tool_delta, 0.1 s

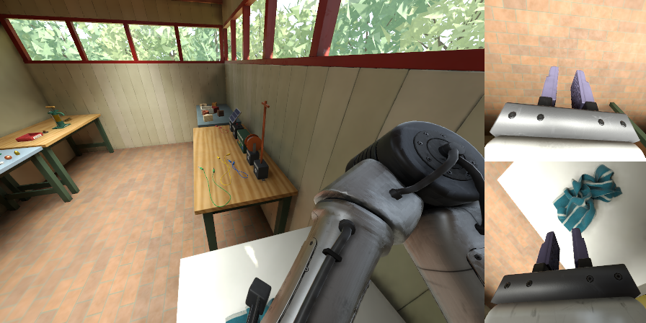R -5 379 49, 9 88 47, 98 0 -19, 23. L -676 574 -247, -39 92 -6, -15 0 99, 23. Base. Head -15 32. Camera 716, 0 52 85, 100 0 0

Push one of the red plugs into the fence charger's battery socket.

R500500500 L500500500500500500500 B500500500
